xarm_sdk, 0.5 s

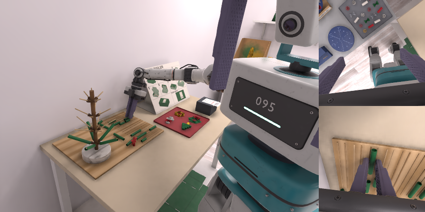R 256 -705 28, 30 16 -94, -48 88 0, 17. L 352 121 502, 0 0 -100, 0 -100 0, 128. Base. Camera 544 249 581, -41 -80 -43, -91 42 8
right.set_servo_cartesian([256.3, -704.6, 27.7, 179.9, 19.9, -151.6])
right.set_gripper_position(110)
left.set_servo_cartesian([352.4, 121.5, 502.3, 180.0, 0.0, 0.0])
left.set_gripper_position(850)
base.move(0.0, 0.0, 0.0)

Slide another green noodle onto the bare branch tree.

right.set_servo_cartesian([256.9, -704.2, 37.5, 180.5, 20.2, -150.9])
right.set_gripper_position(2)
